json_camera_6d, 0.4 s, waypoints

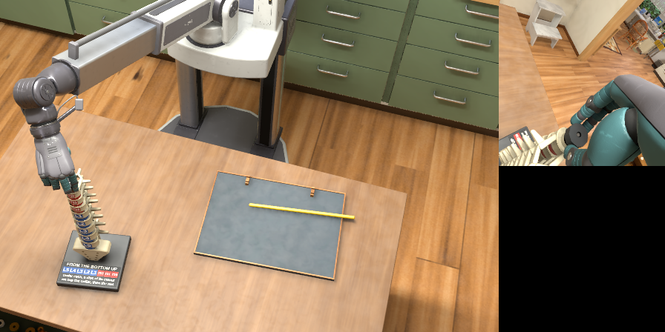R -420 40 1504, -3 59 80, 36 76 -55, 22, tips 14 26 122, 24 64 123, 6 63 124, -9 31 78, -18 32 70. Base. Camera 1615, 3 -60 -80
{"arm": {"position": [-0.420, 0.040, 1.504], "rotation": [0.931, -0.276, 0.240, 0.364, 0.755, -0.545], "gripper": 0.022, "thumb": [0.014, 0.026, 0.122], "index": [0.024, 0.064, 0.123], "middle": [0.006, 0.063, 0.124], "ring": [-0.009, 0.031, 0.078], "little": [-0.018, 0.032, 0.070]}, "base": [0.000, 0.000, 0.000]}

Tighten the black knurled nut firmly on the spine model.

{"arm": {"position": [-0.420, 0.039, 1.504], "rotation": [0.897, 0.372, -0.240, -0.441, 0.713, -0.545], "gripper": 0.005, "thumb": [0.017, 0.043, 0.117], "index": [0.022, 0.054, 0.121], "middle": [0.005, 0.055, 0.120], "ring": [-0.009, 0.030, 0.072], "little": [-0.016, 0.031, 0.064]}, "base": [0.000, 0.000, 0.000]}
